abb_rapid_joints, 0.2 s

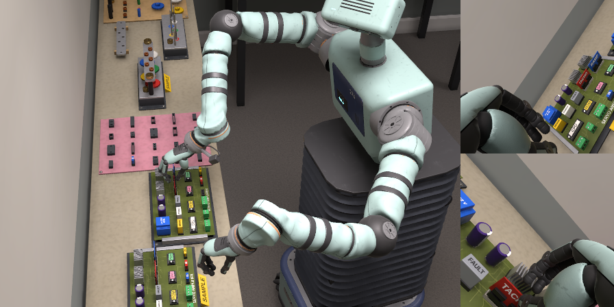R joints 114 32 -112 90 -141 72 -91, 609 -35 875, 10 -3 -99, 98 -19 10, 11, tips 13 29 103, 21 52 105, 6 52 105. L joints 63 66 -13 71 109 -102 14, 618 417 1024, 0 0 -100, -90 44 0, 10, tips 13 -28 105, 18 -51 105, 4 -51 106. Torso joints 193. Base. Camera 868 1273 2160, -23 -71 -67, -95 31 0
T_ROB_R: MoveAbsJ [114.0,32.0,-111.6,89.5,-140.9,71.8,-90.8], vmax, fine, tool0;
T_ROB_R: g_MoveTo 10.8;
T_ROB_R: Set_thumb [13.2,28.6,103.4];
T_ROB_R: Set_index [21.0,52.2,105.1];
T_ROB_R: Set_middle [5.7,51.8,104.9];
T_ROB_L: MoveAbsJ [62.6,65.6,-12.5,70.9,108.9,-101.9,14.2], vmax, fine, tool0;
T_ROB_L: g_MoveTo 10.2;
T_ROB_L: Set_thumb [12.8,-28.0,104.7];
T_ROB_L: Set_index [17.8,-50.6,105.2];
T_ROB_L: Set_middle [3.6,-51.0,105.5];
Set_torso [192.5];
Set_base [0.0,0.0,0.0];

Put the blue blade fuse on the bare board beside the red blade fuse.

T_ROB_R: MoveAbsJ [113.5,37.3,-111.2,88.5,-137.2,67.6,-96.1], vmax, fine, tool0;
T_ROB_R: g_MoveTo 15.7;
T_ROB_R: Set_thumb [13.3,25.4,104.0];
T_ROB_R: Set_index [20.3,53.6,105.1];
T_ROB_R: Set_middle [5.7,54.0,104.9];
T_ROB_L: MoveAbsJ [62.7,65.5,-12.7,70.8,108.8,-101.9,14.2], vmax, fine, tool0;
T_ROB_L: g_MoveTo 10.1;
T_ROB_L: Set_index [17.7,-50.9,105.8];
T_ROB_L: Set_middle [3.6,-51.1,105.6];
Set_base [-0.1,0.0,0.0];
